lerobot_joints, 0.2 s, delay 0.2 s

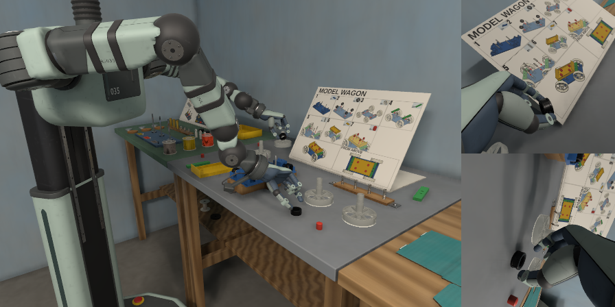R joints 100 -12 30 88 14 43 -75, 562 40 29, 65 -28 -71, 40 91 1, 24, tips 12 14 105, 13 64 105, 5 37 62, -9 34 55. L joints 111 100 43 108 8 17 -73, 468 477 96, 37 -16 -92, -88 -37 -29, 14, tips 13 -19 104, 13 -55 105, 6 -37 57, -8 -35 50. Torso joints 758. Base. Camera 638 -686 374, -30 91 -28, 95 30 -4
{"right_j1.pos": 100.5, "right_j2.pos": -11.6, "right_j3.pos": 29.9, "right_j4.pos": 88.2, "right_j5.pos": 14.2, "right_j6.pos": 42.7, "right_j7.pos": -75.0, "right_grip.pos": 30, "right_thumb_x.pos": 12.5, "right_thumb_y.pos": 13.8, "right_thumb_z.pos": 104.7, "right_index_x.pos": 12.9, "right_index_y.pos": 64.4, "right_index_z.pos": 105.4, "right_middle_x.pos": 5.4, "right_middle_y.pos": 36.7, "right_middle_z.pos": 62.0, "right_ring_x.pos": -8.6, "right_ring_y.pos": 33.7, "right_ring_z.pos": 55.1, "left_j1.pos": 111.4, "left_j2.pos": 99.8, "left_j3.pos": 43.0, "left_j4.pos": 107.6, "left_j5.pos": 8.3, "left_j6.pos": 17.0, "left_j7.pos": -72.6, "left_grip.pos": 17, "left_thumb_x.pos": 12.6, "left_thumb_y.pos": -19.4, "left_thumb_z.pos": 104.2, "left_index_x.pos": 12.5, "left_index_y.pos": -54.6, "left_index_z.pos": 105.5, "left_middle_x.pos": 5.7, "left_middle_y.pos": -36.8, "left_middle_z.pos": 56.7, "left_ring_x.pos": -8.4, "left_ring_y.pos": -34.6, "left_ring_z.pos": 50.2, "t1.pos": 757.9, "forward.pos": 0.0, "left.pos": 0.0, "turn_left.pos": 0.0}

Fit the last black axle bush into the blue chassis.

{"right_j1.pos": 100.5, "right_j2.pos": -11.6, "right_j3.pos": 29.9, "right_j4.pos": 88.1, "right_j5.pos": 14.2, "right_j6.pos": 42.7, "right_j7.pos": -75.0, "right_grip.pos": 30, "right_thumb_x.pos": 12.6, "right_thumb_y.pos": 14.3, "right_thumb_z.pos": 104.7, "right_index_x.pos": 13.0, "right_index_y.pos": 63.8, "right_index_z.pos": 105.3, "right_middle_x.pos": 5.4, "right_middle_y.pos": 36.8, "right_middle_z.pos": 61.4, "right_ring_x.pos": -8.6, "right_ring_y.pos": 33.8, "right_ring_z.pos": 54.9, "left_j1.pos": 111.0, "left_j2.pos": 95.2, "left_j3.pos": 35.9, "left_j4.pos": 118.4, "left_j5.pos": 0.8, "left_j6.pos": 30.9, "left_j7.pos": -53.3, "left_grip.pos": 0, "left_thumb_x.pos": 13.5, "left_thumb_y.pos": -27.3, "left_thumb_z.pos": 102.5, "left_index_x.pos": 13.0, "left_index_y.pos": -47.2, "left_index_z.pos": 103.6, "left_middle_x.pos": 5.7, "left_middle_y.pos": -36.8, "left_middle_z.pos": 55.5, "left_ring_x.pos": -8.4, "left_ring_y.pos": -35.6, "left_ring_z.pos": 49.2, "t1.pos": 757.9, "forward.pos": 0.0, "left.pos": -0.1, "turn_left.pos": 0.0}
